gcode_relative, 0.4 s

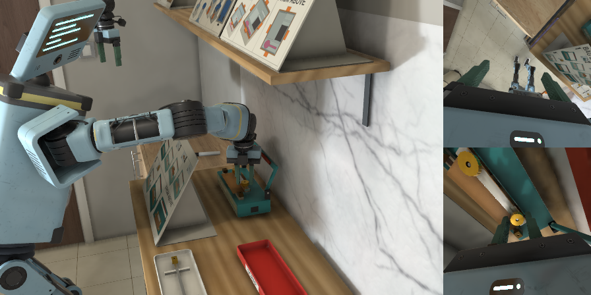R 579 -392 93, 0 0 -100, 62 -78 0, 33. L 451 192 455, 0 0 -100, 0 -100 0, 110. Base. Camera -401 -1426 799, 60 70 -38, 74 -67 -5

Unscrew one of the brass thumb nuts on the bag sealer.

T1 G91 G1 X-0.2 Y-0.1 Z-0.7 A0.0 B0.1 C-0.2 S0.4
